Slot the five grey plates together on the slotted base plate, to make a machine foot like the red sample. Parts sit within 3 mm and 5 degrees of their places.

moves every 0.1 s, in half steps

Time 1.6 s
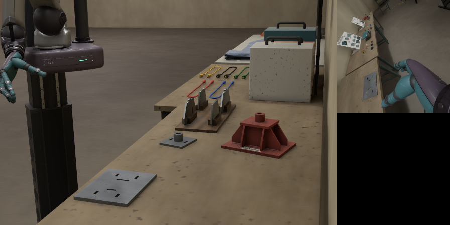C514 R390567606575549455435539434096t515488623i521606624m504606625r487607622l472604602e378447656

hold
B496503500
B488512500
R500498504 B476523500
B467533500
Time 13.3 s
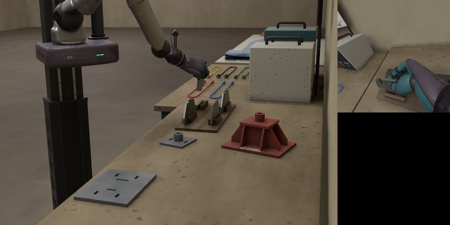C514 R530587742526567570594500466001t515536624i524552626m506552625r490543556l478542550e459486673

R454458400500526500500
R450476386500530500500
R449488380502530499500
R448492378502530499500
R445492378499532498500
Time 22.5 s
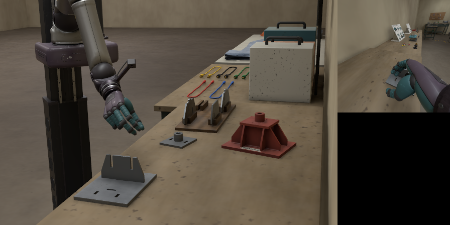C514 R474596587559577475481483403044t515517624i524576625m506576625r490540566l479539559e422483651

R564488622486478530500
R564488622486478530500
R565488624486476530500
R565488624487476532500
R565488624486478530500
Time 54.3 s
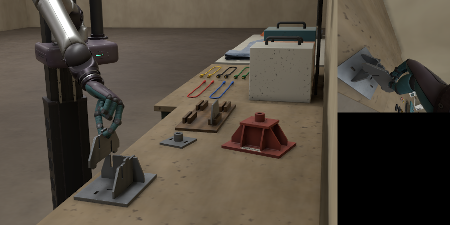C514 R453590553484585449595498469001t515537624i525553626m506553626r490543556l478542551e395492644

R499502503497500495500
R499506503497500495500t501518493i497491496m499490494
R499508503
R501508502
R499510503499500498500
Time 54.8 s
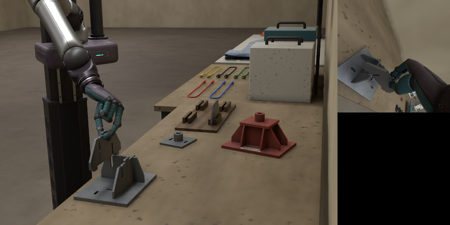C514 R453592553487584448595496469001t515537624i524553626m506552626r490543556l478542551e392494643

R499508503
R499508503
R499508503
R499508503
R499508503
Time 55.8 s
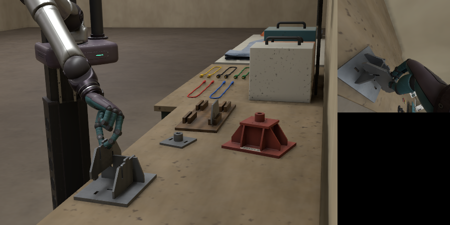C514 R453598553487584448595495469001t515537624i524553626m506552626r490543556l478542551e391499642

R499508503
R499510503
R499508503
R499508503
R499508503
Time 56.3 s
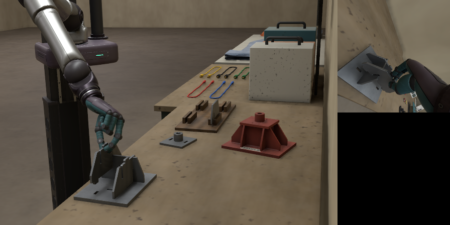C514 R454601553487584448595495469001t515537624i524553626m506552625r490543556l478542551e391501641

R499508503
R499508503
R499508503
R499508503
R499510503
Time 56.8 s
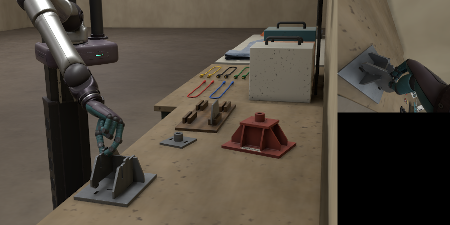C514 R453603553487584448595495469001t515537624i524553626m506552626r490543556l478542551e391504641

R499510503
R500510504
R499506503
hold
hold
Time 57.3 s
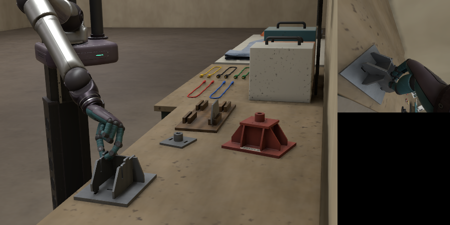C514 R453606553487584448595495469001t515537624i524553626m506552625r490543556l478542551e391506640

hold
hold
R499498503501498502500
R501500502
R501502502499498503500
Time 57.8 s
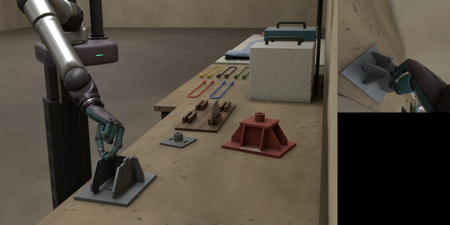C514 R453606553487584448595496469001t515537624i524553626m506552625r490543556l478542551e391506640

R501504502
R499504503
R497506504
R499510503
R499512503
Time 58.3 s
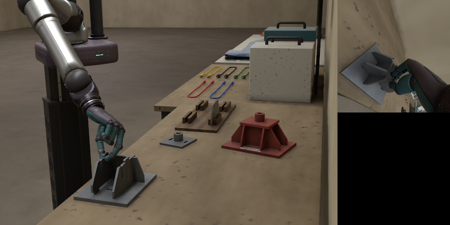C514 R454607553487584447595496470001t514537624i524552626m506552625r490543556l478542551e392507640

R499496503m500491496
hold
hold
hold
hold
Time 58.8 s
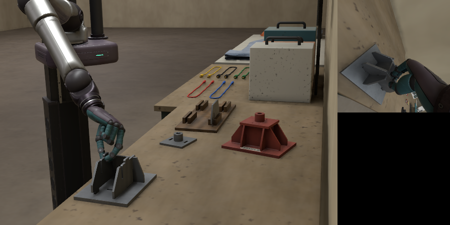C514 R453607553487584447595496470001t515537624i524553626m507552626r490543556l478542551e392507640

hold
R498496501
R498494501
hold
R496494502500502500500
hold
R499496503500502500500
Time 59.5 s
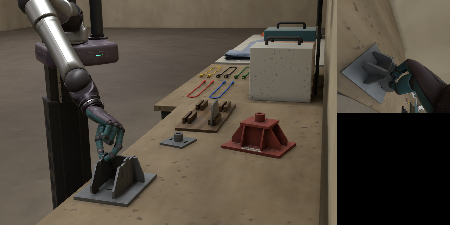C514 R453607553486584448595496469001t515537624i524553626m507553626r490543556l478542551e392506640

R499500503
R499502503
R499504503
R499504503
R499506503
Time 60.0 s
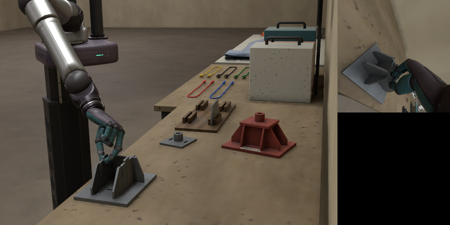C514 R453608553486584448595496469001t515537624i524553626m507553626r490543556l478542551e392507640

R499508503
R499508503
hold
R499496503
hold
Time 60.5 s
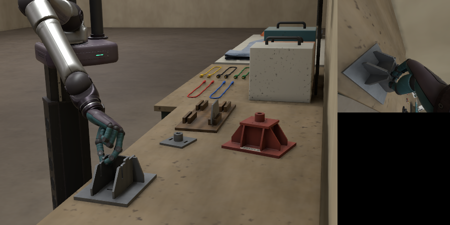C514 R453609553486584448595496469001t515537624i524553626m507553626r490543556l478542551e392508640

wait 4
R499496503t501515495i498492497m499492495
Rt500506498i499497499m499496498
Rt500499500i500501500m500501500
Rt500497500i500503500m500503500
Rt500496500i500504500m500505500
Rt500491500i500512501m500513500r500498504l500499503
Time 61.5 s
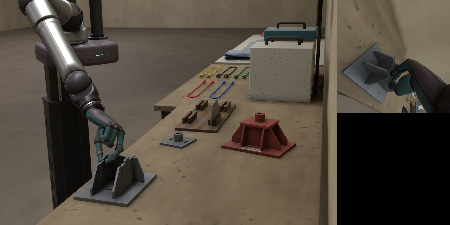C514 R453609553486584448595496469009t515533624i524557626m507557626r490543556l478542551e392507640

Rt500494500i500509500m500509500
Rt500498500r500498507l501498506
Rl500499503
R501484506502500499500t500491500i500510500m500510500r500499504l500500503
R506454511504500498500t500488500i500512500m500512500r500500502l500500502
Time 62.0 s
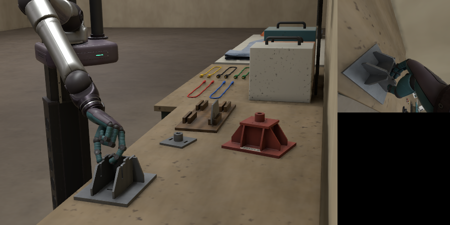C514 R453608553486584448595496469030t515525625i524570626m507570626r490540564l478540557e392507640

R518436531512500496500t500490500r500500502
R539440561523500492500r500500502
R556458590536500490500l501500501
R568472604542498489500
R570478608544498488500
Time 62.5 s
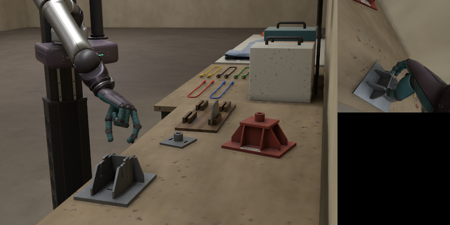C514 R464598569492594467595497468044t515517624i524577626m507577626r490540566l479540559e396494643

R571480610543498487500l500499501
R569482611543500487500
R569484611541500488500
R571484610539500489500
R572486611537498489500
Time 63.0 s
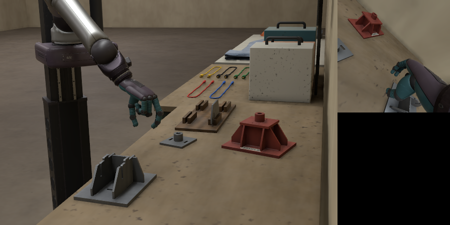C514 R479595594501600497595498468044t515517624i524577626m507577626r490540566l479539560e400488646

R570488612536498490500
R570488612534498491500
R570490612531500490500
R570492612529500491500
R571492614529500491500
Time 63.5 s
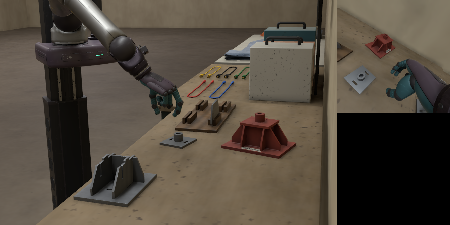C514 R495593619507598520595499468044t515517624i524577626m507577626r490540566l479539560e405486647

R570494612528500492500
R570494612523500492500
R571496614521500493500
R571496614519500492500
R571498614517500493500
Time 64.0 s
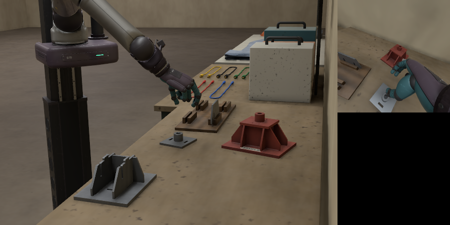C514 R511592644512592537595500468044t515517624i524577626m507577626r490540566l479539560e413487647

R571498614515500494500
R571498614513500495500
R570500617512500496500
R570500617510500497500
R569500615510500497500
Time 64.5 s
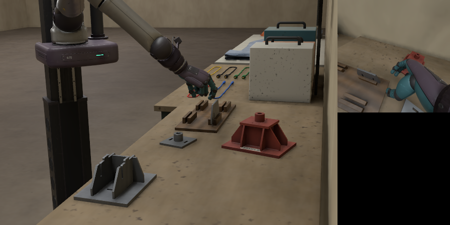C514 R527592669515588545595500468044t515517624i524577626m507577626r490540566l479539560e426488649

R568500613509500495500
R560506597509500495500
R543518573507500496500
R524520542505500497500
R508514520
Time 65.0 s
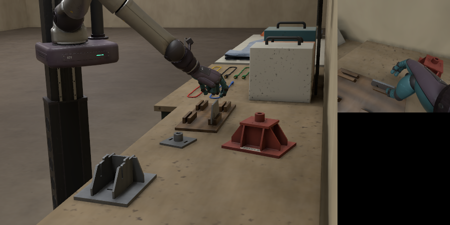C514 R538595686516585550595500469044t515517624i524577626m507577626r490540566l479539560e438493652

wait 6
R496498500
hold
hold
R497498499
hold
hold
R500518513t500505500i500493500m499494500
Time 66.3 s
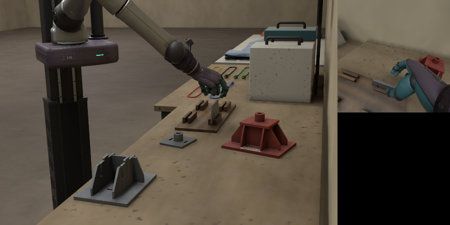C514 R538595686517585550595500469044t515517624i524577626m507577626r490540566l479539560e438494652

R504538525
R508548532t500505500i500493500m500494500
R508546528t500504500i500493500m500494500
R506538524t500504500i500493500m500494500
R502532521t500504500i500493500m500494500
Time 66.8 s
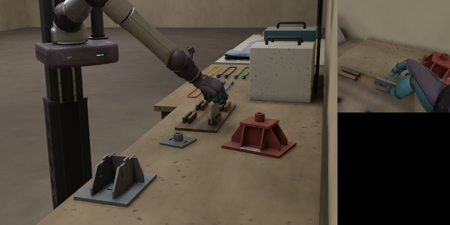C514 R540604691517585550595500469027t515524625i524565626m506567626r490540566l479539560e442503651

R501520515t500505500i500493500m500494500
R499510507t500505500i500493500m500494500
Rt500505500i500493499m500494499
Rt500505500i499492499m500494499
Rt500505500i499494500m500494500
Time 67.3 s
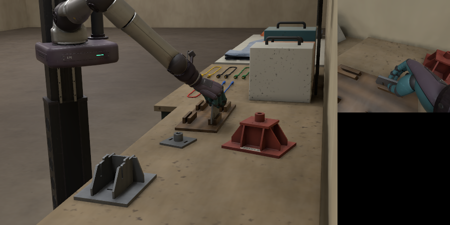C514 R540607693517585550595500469010t515531625i524555626m506558625r490540566l479539560e443506651

Rt500505500m500495500
Rt500506500m500495500
Rt500504499i500495498m500499499
Rt501510496i499492497m500497497r500500498l500500498
Rt501517494i497489496m499494496r500500497l501500497
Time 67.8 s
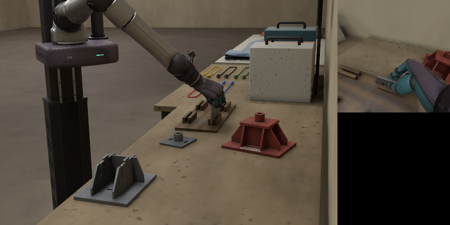C514 R540607693517585550595500469003t515534625i525551626m506553625r490540566l479539559e443506651

Rt502518493m499493497
Rt501518493i496489495r500500497l501501497
Rr500500497
Rr500500497l500500498
Rt502518494r500500497l500500498
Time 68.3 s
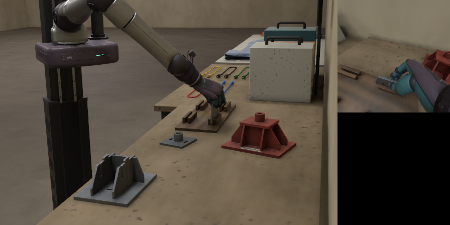C514 R540607693517585550595500469001t515536624i523551626m505552624r491540560l479540555e443506651

hold
Rr500501497l500501498
R496496502
R496484502
R498470501r499501499l500501499
R498454501
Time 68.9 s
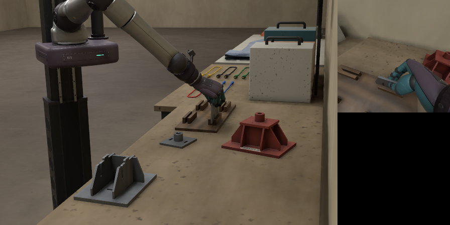C514 R540605693517585550595500468001t514536624i523551626m505552625r490541557l479541552e443504651

R496446502
R497442499r500501499l500501499
R497446499
R498462501
hold
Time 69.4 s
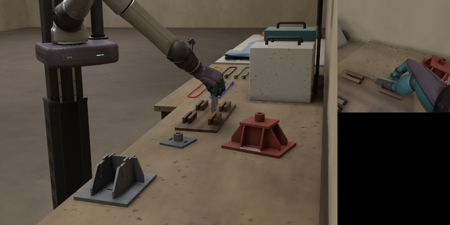C514 R540595693517585550595500469001t514536624i523551626m505552625r490542556l478542551e442494654

hold
hold
R485482481500506500500
R471468458500512500500
R453464423500524500500
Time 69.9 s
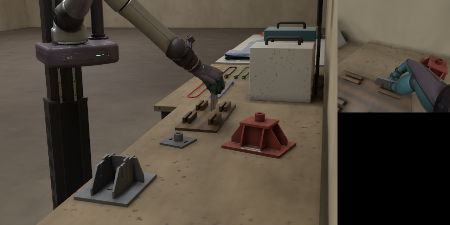C514 R539593690518585550594500466001t514536624i523551626m505552625r490542556l478542551e439491654

R439472401500530500500
R432480387501536502500
R428482384501536502500
R428482384500538500500
R428482384500536500500
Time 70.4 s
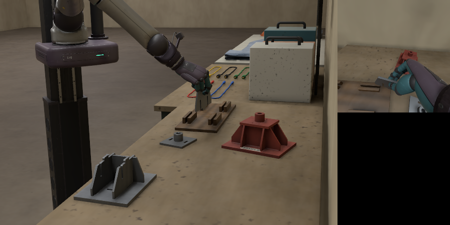C514 R526588667529585544582501443001t514536624i523551626m505552625r490542556l478542551e422485650

R427482382500538500500
R428482384501536502500t504518493i498489496r500501500
R428484384501536502500e439484500
R430484383499536503500e445486502
R429486381498538501500e450486504
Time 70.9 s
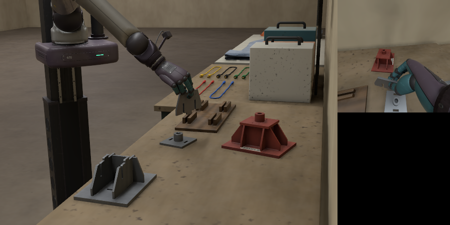C514 R511585641540585535564501423001t515536624i524551626m505552625r490543556l478542551e407482649

R427486382498538501500
R428488384500536500500
R430488383500536500500
R430490383500536500500
R431490385501538502500
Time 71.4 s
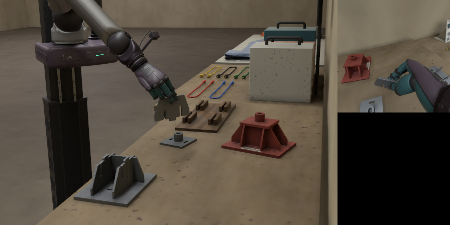C514 R497583615547585522540501408001t515536624i524550626m505552625r490543556l478542551e400479650

R429492386499538503500
R431492385498538501500
R430492383498536501500
R430494383500536500500
R430494383499536503500
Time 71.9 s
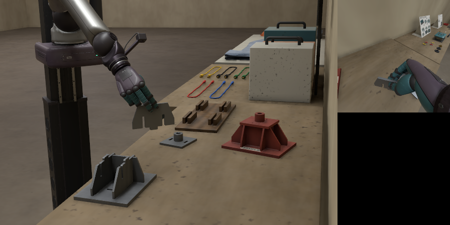C514 R482582588551586509514502401001t515536624i524550626m505553625r490543556l478542551e401477652

R432494387499536503500
R431496385498536501500
R431496385500536500500
R431498385500536500500
R432496384499538503500
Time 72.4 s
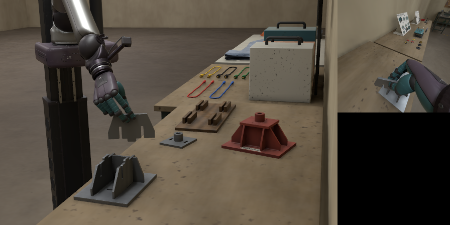C514 R467583562551586495487503401001t515536624i524550626m505553625r490543556l478542551e414479651

R434500388499538503500
R441504396496536502500
R458518425498528501500
R474534459498520501500
R488538486
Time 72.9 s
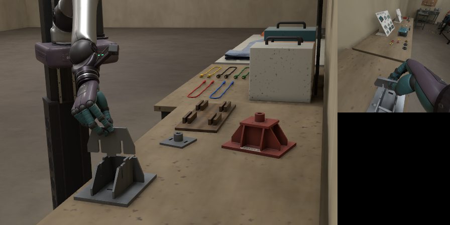C514 R456586542548586484464502407001t515536624i524550626m505553625r490543556l478542551e432492650

R492530497t504518494i496488495m500493496
R496514500
R496506502
hold
hold
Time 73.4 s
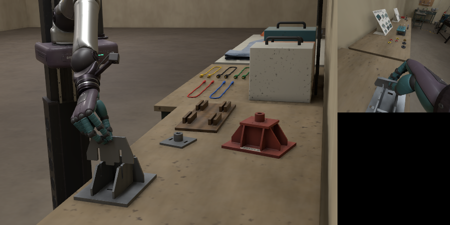C514 R456590541547586482462502407001t515536624i523551626m506552625r490543556l478542551e433495649

hold
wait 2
R497496504
R498496505
hold
hold
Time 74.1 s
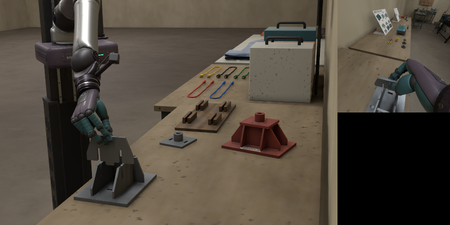C514 R456590541547586482462502407001t515536624i523551626m506552625r490543556l478542551e433495649

hold
R496496502500502500500
R497500504496508500500
R497504506493514499500
R499508507493512499500
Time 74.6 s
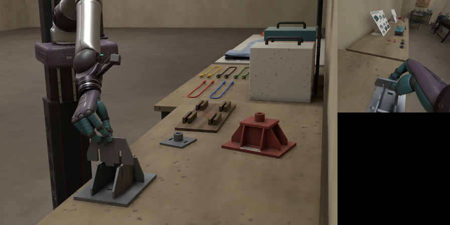C514 R456591542546586478458499409001t515536624i523551626m506552625r490543556l478542551e435495650

R498508505
R496510502
R496510502
R496510502
R497510504
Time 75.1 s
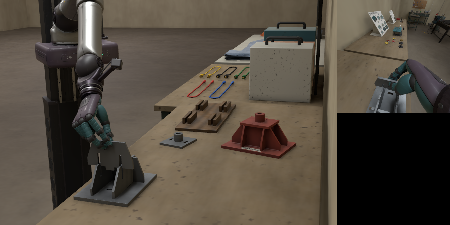C514 R456594542546586476456499410001t515536624i523551626m506552625r490543556l478542551e435497650

R497510504
R497510504
R496510502
R498510501
R499510503
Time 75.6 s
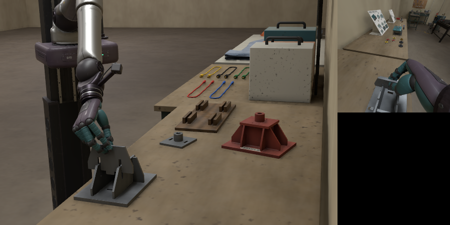C514 R456597542546585476456498410001t515536624i523551626m506552625r490543556l478542551e434499649

R499510503
R497510504
R497510504
R497510504
R496510502t505519493m500494497
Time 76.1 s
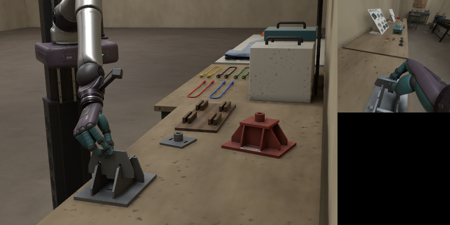C514 R456600542546585476456499410001t515536624i523551626m506552625r490543556l478542551e434500648

R496510502
R496510502
R497510504
R497510504
R499512503
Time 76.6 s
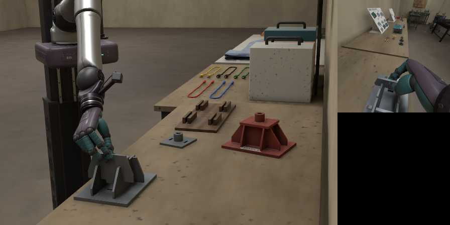C514 R456603542546586476456498410001t515536624i523551626m507553625r490543556l478542551e433503647

R499510503
R499510503
R497510504
R497510504
R497510504
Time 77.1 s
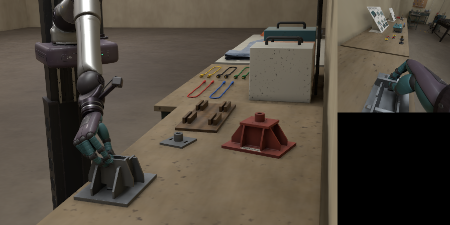C514 R456606542546586476456498410001t515536624i523551626m507553625r490543556l478542551e432505646

R499508503
R499508503
R499508503
R497508504
R497508504
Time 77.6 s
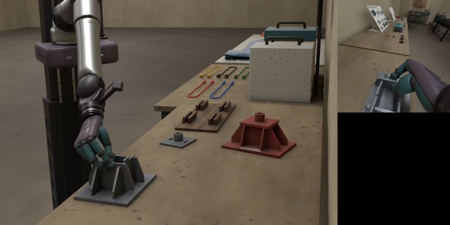C514 R456608541546585476456498410001t515536624i523551626m507553625r490543556l478542551e432507645

R497508504
R497506504
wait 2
R499498503t504514496i498491497m499494498
Rt501505499i500497499m500498499
Rt500499500i500501500m500501500
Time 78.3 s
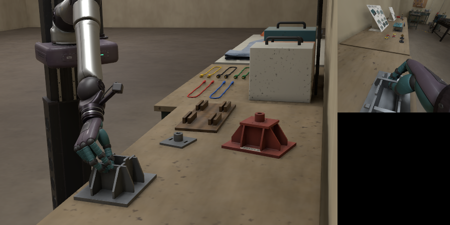C514 R456610542546585476456498410002t515535625i524552626m507553625r490543556l478542551e431508645

R499498503t500497500i500503500m500503500
Rt500495499i499506500m500505499
Rt500490500i500514500m500511500r500499502l501498502
Rt500495500i500512499m500509500r500498506l500499503
Rt500499500i500507499r500499504l500499504
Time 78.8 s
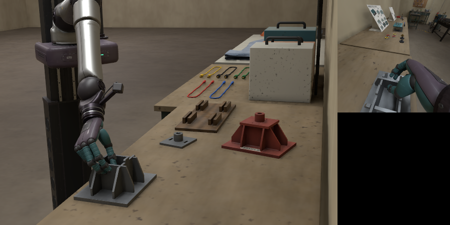C514 R456610542546585476456499410022t515527624i523565625m507564625r490541560l478541553e432508645

R497492504t500498500i500505499m500505500r500499503l500499503
R500468509t500486500i501515500m500516500r500500502l501497504
R505444522499500498500t500478500i501523500m500523500l501498503
R514446556498498496500t500481500r500500502l501499503
R526466593499498494500r500500502
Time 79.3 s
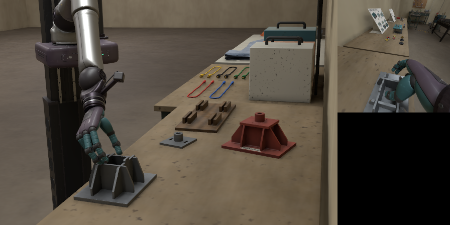C514 R457602547547585476456498410065t515507624i524587625m507587625r490541563l479538558e429500646

R537486618499496494500i500502500r500500502e417432501
R547494629498494492500r500500502l500501501e431450502
R548498631498494492500e446464504
R548502631497494490500r500499501e466474504
R545504630497494490500e479482504
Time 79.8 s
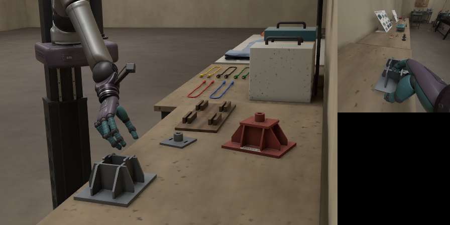C514 R467601574552582476459499409068t515505624i524588625m507588625r490540566l479539559e416488647

R545506630497494490500e490490503
R545508630498494492500
R545508630498494492500
R544510631498494492500
R543512629498496492500
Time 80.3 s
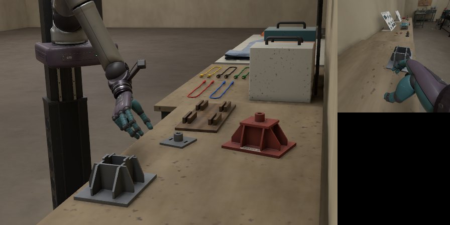C514 R477603602558578476463499407068t515505624i524588625m507588625r490540566l479539559e416486648

R543514629498496492500
R543514629498496492500
R543514629498494492500
R543516629498494492500
R544516626498496492500
